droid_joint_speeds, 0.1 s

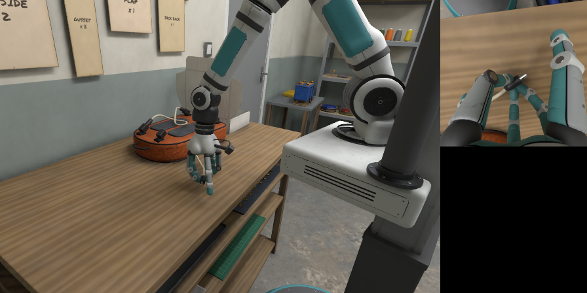R joints -32 29 123 14 30 -24, 408 252 39, -8 9 -99, 73 69 0, 13, tips 0 -15 146, 94 -31 143, 6 12 145, -7 13 145, -95 -31 142. Torso joints 730. Base. Camera -124 715 452, 65 -65 -39, -69 -72 5

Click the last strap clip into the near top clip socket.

[0.08, -0.29, -0.27, -0.54, 0.59, 0.67, 1.00, 0.000, 0.000, 0.000, 0.000, 0.000, 0.000, 0.000, 0.000, 0.000, 0.000, 0.000, 0.000, 0.014, 0.004, 0.007, -0.001, 0.000, 0.000, 0.00]
